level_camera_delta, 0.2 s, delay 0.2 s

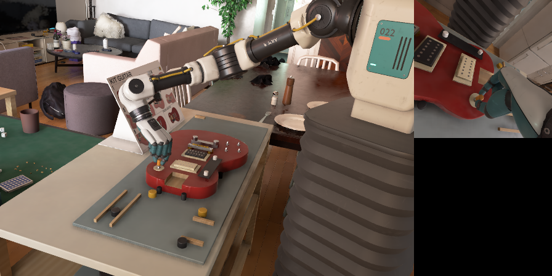R -105 523 1005, 0 100 1, 84 1 -54, 4, tips 15 34 124, 16 60 125, 7 45 63, -10 43 56, -22 42 51. Base. Camera 604, 3 40 92, 100 -9 0

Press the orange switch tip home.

R504483497500500500507t500495500i499505500m500499504r500499503l500498503
